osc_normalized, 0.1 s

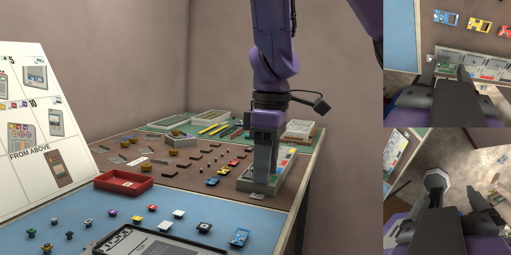R 338 -257 308, 0 0 -100, 0 -100 0, 94. L 381 140 37, 0 0 -100, 56 -83 0, 55. Base. Camera -70 591 252, 83 -52 -21, -52 -85 3

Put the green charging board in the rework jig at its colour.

[0.000, 0.000, 0.000, 0.000, 0.000, 0.000, -1.00, 0.000, 0.001, 0.006, 0.000, 0.000, 0.000, -0.18, 0.000, 0.000, 0.000]
